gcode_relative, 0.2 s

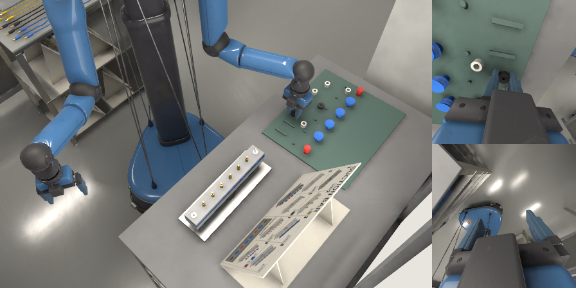R 445 -378 135, 0 0 -100, 0 -100 0, 94. L 288 445 25, 0 0 -100, -85 -53 0, 24. Base. Camera 1078 -38 1207, -53 12 -84, 27 96 -4

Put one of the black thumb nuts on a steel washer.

T2 G91 G1 X0.0 Y0.0 Z0.0 A0.0 B0.0 C0.0 S20.1
